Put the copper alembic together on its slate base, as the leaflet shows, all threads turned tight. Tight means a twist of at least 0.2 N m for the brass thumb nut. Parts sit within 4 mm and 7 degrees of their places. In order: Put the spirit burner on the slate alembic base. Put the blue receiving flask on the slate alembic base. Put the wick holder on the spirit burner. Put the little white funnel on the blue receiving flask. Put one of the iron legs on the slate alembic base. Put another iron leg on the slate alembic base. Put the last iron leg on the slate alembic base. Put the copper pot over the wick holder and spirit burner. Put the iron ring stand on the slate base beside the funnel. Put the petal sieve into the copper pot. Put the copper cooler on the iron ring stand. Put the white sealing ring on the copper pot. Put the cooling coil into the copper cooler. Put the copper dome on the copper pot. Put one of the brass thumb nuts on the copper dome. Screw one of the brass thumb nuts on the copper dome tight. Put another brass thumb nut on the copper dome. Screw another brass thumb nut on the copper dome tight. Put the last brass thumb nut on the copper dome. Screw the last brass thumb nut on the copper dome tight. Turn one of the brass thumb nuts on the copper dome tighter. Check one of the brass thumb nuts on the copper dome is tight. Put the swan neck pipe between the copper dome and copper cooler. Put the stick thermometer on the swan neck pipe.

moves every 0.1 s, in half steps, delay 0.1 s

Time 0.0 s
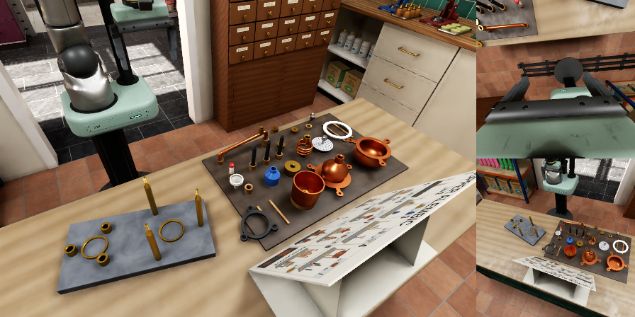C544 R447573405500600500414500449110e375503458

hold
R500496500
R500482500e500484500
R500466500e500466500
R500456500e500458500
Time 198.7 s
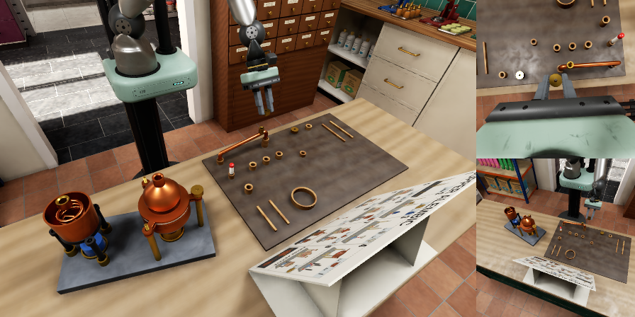C544 R521617419524588459414500449025e461496480

R431482423504500501500
R431482423504500501500
R430482421504500501500
R431482423504500501500
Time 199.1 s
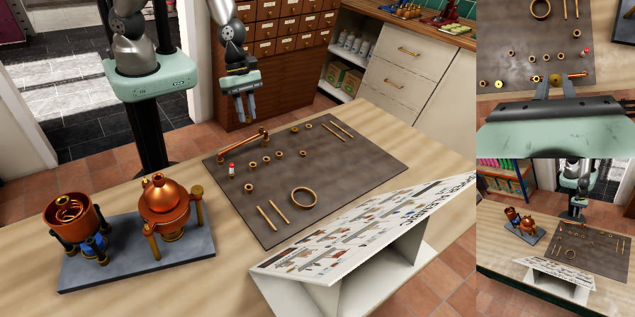C544 R506613402522589461414500449025e449491465

R429482423506502502500
R429484423
R429484423503500503500
R431482423503500503500
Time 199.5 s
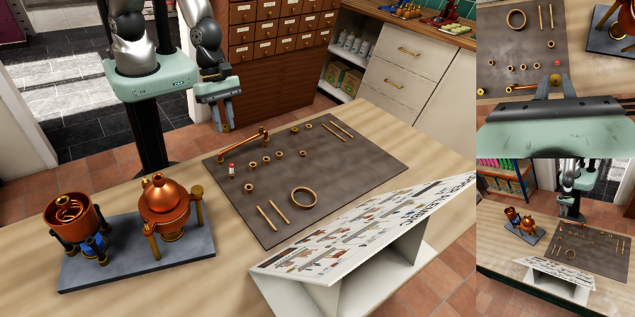C544 R490609385521591464414500450025e436490453

R429482423504500501500
R429482423504500501500
R429484423504500501500
R431484423504500501500
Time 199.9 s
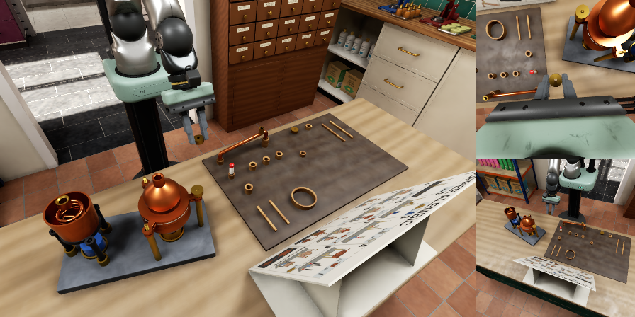C544 R476606370520592466414500449025e427491445

R429482423504502501500
R431482423503502503500
R434488429503500503500
R441494436e464522460
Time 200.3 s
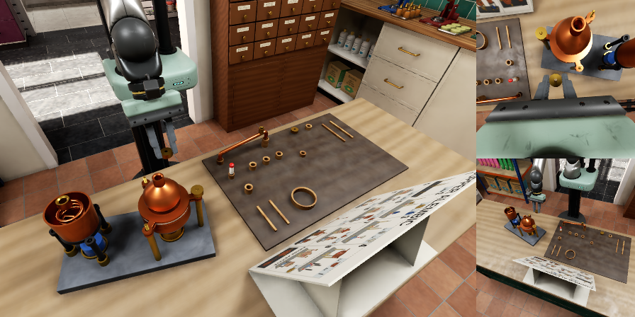C544 R459601350518594469413500450025e417495435

R463510457502500501500
R483524483
R497520497
hold
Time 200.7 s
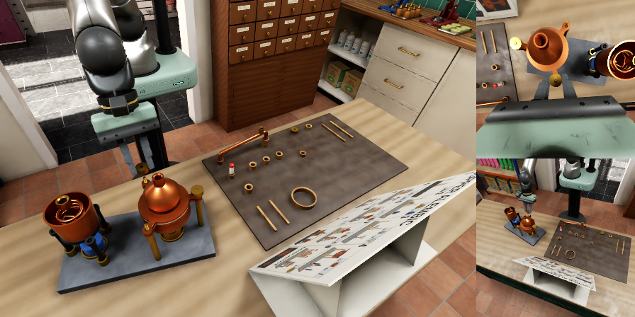C544 R452604343517594471414500450025e413499429

R500500500
hold
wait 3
R500506500
R498514499501500503500
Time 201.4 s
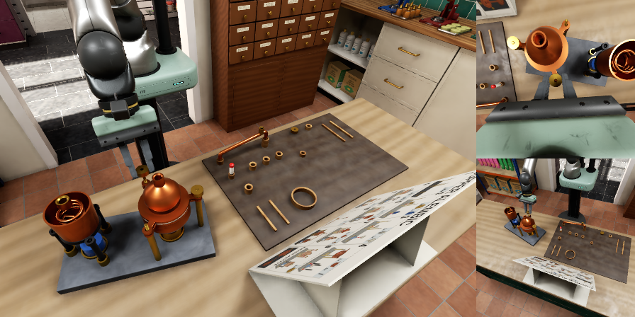C544 R452605343517594471414500450024e413499429

R498514499
R502510501
hold
R500502500
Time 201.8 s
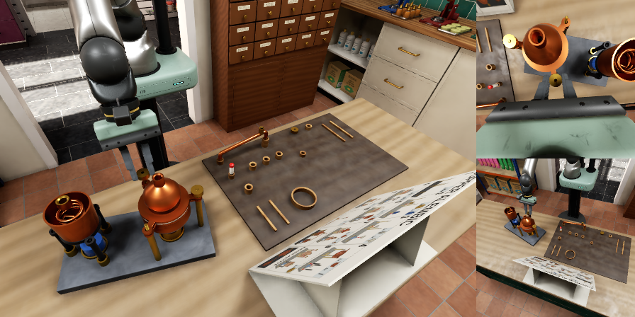C544 R452607343516594471414499450024e414500428

hold
hold
R500506500
R500512500
R500516500
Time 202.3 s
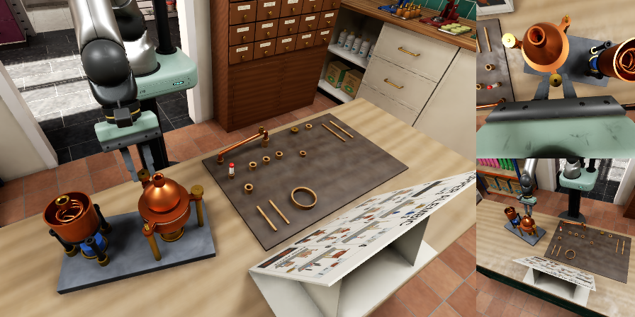C544 R452609343516594471414499450024e414500427

R500514500
hold
hold
R498506499501516498500
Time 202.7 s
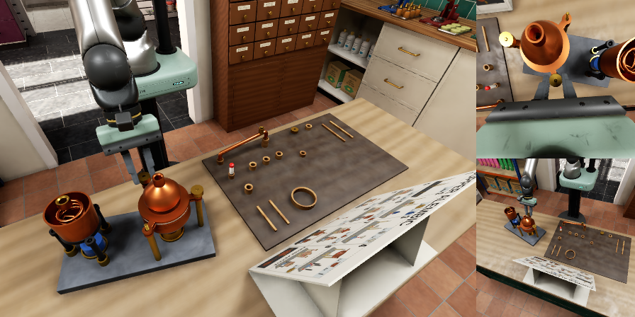C544 R452610342516594471414499450024e415501427

R498506499501536498500
R498506499502550501500
R498506499502560501500
R497506501500564500500
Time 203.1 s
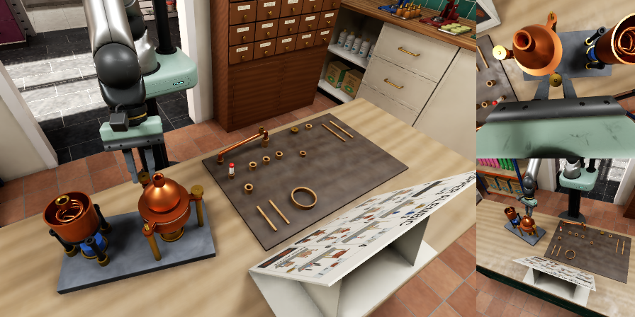C544 R452610342505594467401500483024e426500430

R497506501500564500500
R497506501503564499500
R497506501503566499500
R497506501500566500500
